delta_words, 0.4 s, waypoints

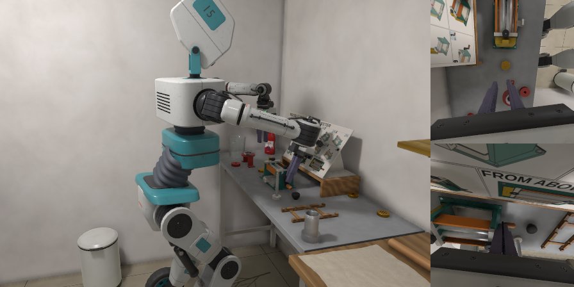R 314 487 1288, -38 92 -12, 26 -2 -97, 3. L 241 379 1575, 0 100 0, -91 0 -41, 26. Base. Camera 536, 0 24 97, 100 1 0

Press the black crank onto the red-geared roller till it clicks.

R left 3 down 1 away 13 tipaway 1 cw 1 close 3 L down 1 away 2 tipaway 0 B500500501
